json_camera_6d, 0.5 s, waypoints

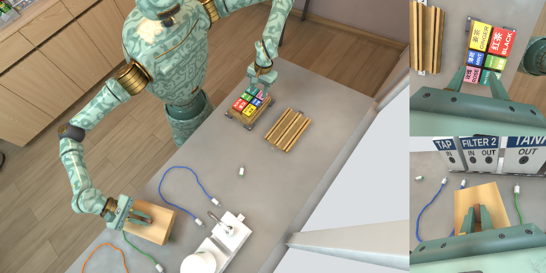R -215 306 767, 82 44 35, -31 87 -38, 13. L 233 -196 913, 7 54 84, -74 -53 41, 52. Base. Camera 870, -17 -43 -89
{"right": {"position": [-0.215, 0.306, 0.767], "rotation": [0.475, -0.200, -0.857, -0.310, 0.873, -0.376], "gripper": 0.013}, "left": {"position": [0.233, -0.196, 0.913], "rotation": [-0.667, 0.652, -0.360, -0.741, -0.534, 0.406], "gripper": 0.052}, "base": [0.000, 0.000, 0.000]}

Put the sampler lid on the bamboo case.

{"right": {"position": [-0.135, 0.204, 0.781], "rotation": [0.499, -0.330, -0.801, -0.090, 0.900, -0.427], "gripper": 0.007}, "left": {"position": [0.265, -0.298, 0.935], "rotation": [-0.613, 0.305, -0.729, -0.743, -0.535, 0.401], "gripper": 0.052}, "base": [0.000, 0.000, 0.000]}
